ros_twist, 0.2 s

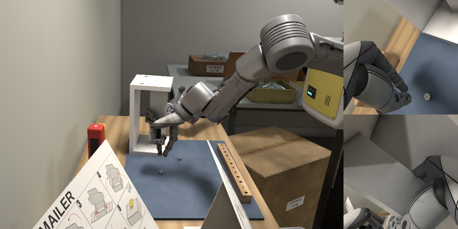R 700 -105 157, 3 100 -1, 100 -3 2, 20, tips 15 25 131, 23 67 131, 7 55 131, -11 65 130. L 699 69 98, 9 22 -97, -89 46 2, 0, tips 17 -40 134, 18 -59 136, 6 -47 78, -11 -44 69. Base. Camera 805 1023 590, -13 -93 -35, -99 12 6

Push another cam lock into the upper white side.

right_twist: {linear: {x: 0.000, y: 0.000, z: 0.000}, angular: {x: 0.00, y: 0.00, z: 0.00}}
right_gripper: {position: 0.005}
right_thumb: {thumb_x: 0.000, thumb_y: 0.000, thumb_z: 0.000}
right_index: {index_x: 0.000, index_y: 0.000, index_z: 0.000}
right_middle: {middle_x: -0.001, middle_y: 0.006, middle_z: 0.001}
right_ring: {ring_x: 0.000, ring_y: 0.000, ring_z: 0.000}
left_twist: {linear: {x: -0.004, y: 0.001, z: -0.046}, angular: {x: 0.00, y: 0.01, z: 0.51}}
left_gripper: {position: 0.016}
left_thumb: {thumb_x: 0.000, thumb_y: 0.028, thumb_z: -0.001}
left_index: {index_x: -0.005, index_y: -0.021, index_z: -0.005}
left_middle: {middle_x: 0.000, middle_y: 0.000, middle_z: 0.000}
left_ring: {ring_x: 0.000, ring_y: 0.000, ring_z: 0.000}
cmd_vel: {linear: {x: 0.000, y: 0.000}, angular: {z: 0.00}}
